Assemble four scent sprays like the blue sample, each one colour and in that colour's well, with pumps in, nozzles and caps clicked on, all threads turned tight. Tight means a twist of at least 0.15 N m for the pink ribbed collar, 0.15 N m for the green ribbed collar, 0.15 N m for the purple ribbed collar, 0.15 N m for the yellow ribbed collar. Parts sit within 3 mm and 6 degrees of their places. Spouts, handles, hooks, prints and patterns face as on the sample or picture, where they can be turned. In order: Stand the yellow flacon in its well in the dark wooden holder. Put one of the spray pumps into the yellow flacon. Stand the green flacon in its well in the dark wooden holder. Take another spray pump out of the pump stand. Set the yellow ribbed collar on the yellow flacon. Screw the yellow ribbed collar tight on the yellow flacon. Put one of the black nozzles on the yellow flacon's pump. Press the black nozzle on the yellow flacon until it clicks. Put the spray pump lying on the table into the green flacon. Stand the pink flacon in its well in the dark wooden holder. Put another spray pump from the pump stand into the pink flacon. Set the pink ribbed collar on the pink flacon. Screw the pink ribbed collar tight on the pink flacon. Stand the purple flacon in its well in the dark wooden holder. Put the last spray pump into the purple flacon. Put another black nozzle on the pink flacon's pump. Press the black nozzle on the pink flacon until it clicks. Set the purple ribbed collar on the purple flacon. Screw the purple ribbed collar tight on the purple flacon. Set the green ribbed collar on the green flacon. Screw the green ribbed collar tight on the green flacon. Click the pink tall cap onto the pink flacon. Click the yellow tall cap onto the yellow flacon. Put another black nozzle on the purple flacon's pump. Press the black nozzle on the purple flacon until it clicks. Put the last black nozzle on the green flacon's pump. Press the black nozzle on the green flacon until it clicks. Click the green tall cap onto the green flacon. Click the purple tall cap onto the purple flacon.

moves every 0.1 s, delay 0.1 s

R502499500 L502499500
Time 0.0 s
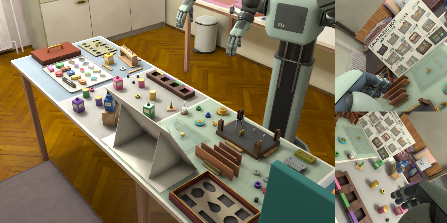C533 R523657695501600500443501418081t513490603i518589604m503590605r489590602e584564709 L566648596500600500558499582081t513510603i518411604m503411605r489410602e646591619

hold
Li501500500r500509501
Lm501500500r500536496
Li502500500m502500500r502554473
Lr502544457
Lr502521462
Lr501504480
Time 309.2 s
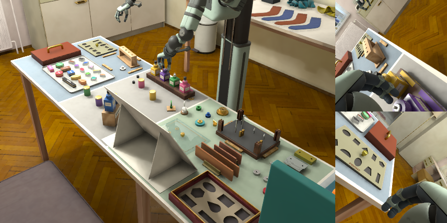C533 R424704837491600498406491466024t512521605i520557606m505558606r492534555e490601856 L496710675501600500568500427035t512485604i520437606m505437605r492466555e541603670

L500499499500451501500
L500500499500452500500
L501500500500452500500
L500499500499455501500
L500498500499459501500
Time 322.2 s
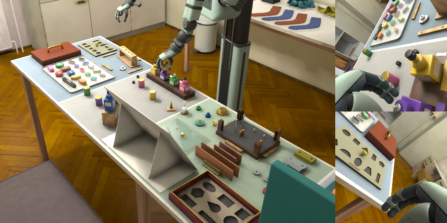C533 R423704837491600498406491466024t512521605i520557606m505558606r492534555e490601856 L495710675500600501597500523035t513484604i520437605m505437605r492467555e537595681

hold
L501500499
Lt500499500i500501500m500501500
L501503501t500495500i500504500m500504500
L500507501i500505500m500505500
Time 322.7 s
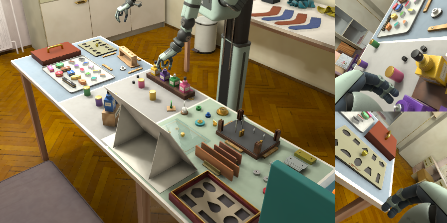C533 R424704836491600498406491466024t512521605i520557606m505558606r492534555e490601856 L495710674500600501595500531035t513484604i520437605m505437605r492467555e536594683

L500506500t500495500i500505500m500505500
Lt500496500i500505500m500505500
Lt500496500i500505500m500505500
Lt500501500i500505500m500505500
Li500505500m500501500
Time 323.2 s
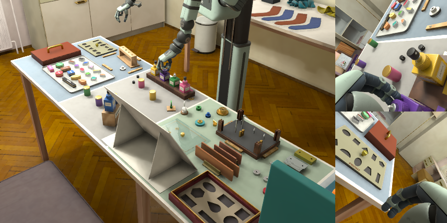C533 R424704837491600498406491466024t512521605i520557606m505558606r492534555e490601856 L495712675500600501595500531021t513478605i520444605m505444605r492467555e535596683

L501500500i500505500
Lt500497499i500501499m500502499
Lt501487497i499504498m500506498r500499499
L502500499499501499500t501485497i499505498m500507498r500500497
L502500499499509499500t501484496i499506498m499507497
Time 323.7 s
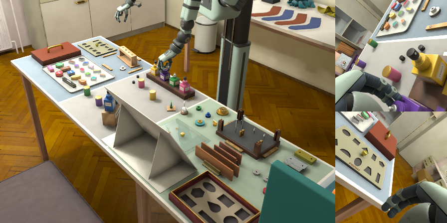C533 R424704837491600498406491466024t512521605i520557606m505558606r492534555e490601856 L495712675500600501595500531019t513479604i520448605m506447605r492466555e535596683

L501499499500519500500t501483495i499508498m499508497r500500498
L501499499501517501500t501482494i498509497m499509496r500500498
L502500499500508501500t501482494i498509497m500510496r500500498
Lt500482494r500500498
Lt500481493i498510496m500511495r500500498
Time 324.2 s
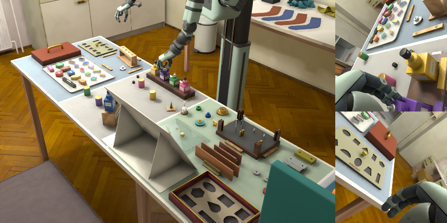C533 R424704836491600498406491466024t512521605i520557606m505558606r492534555e490601856 L495712675500600500599500510016t514476604i520448605m505447605r492466551e537597679

Lt500479492r500500498
Lm500512495r500499498
L501500499501507500500t500478492i499511497
L501500499501524499500
L501500499500532500500t500477491i498511496r500499499
